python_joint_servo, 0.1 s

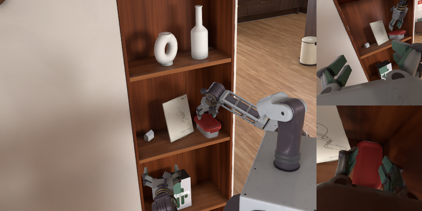R joints -6 60 28 99 -145 85 43, 511 -754 118, 37 -49 -79, -80 -59 -1, 68. L joints 22 9 -51 103 -136 20 -18, 531 -233 107, 46 -89 0, -89 -46 1, 112. Torso joints 411. Camera -49 866 1024, 41 -80 -44, -90 -43 -7
right.servo_j([-0.098, 1.050, 0.495, 1.727, -2.538, 1.489, 0.751])
right.gripper.move(0.068)
left.servo_j([0.384, 0.153, -0.883, 1.797, -2.382, 0.354, -0.322])
left.gripper.move(0.112)
torso.move(0.411)

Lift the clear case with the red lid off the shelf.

right.servo_j([-0.177, 1.003, 0.593, 1.799, -2.512, 1.490, 0.666])
right.gripper.move(0.087)
left.servo_j([0.384, 0.152, -0.883, 1.796, -2.382, 0.354, -0.322])
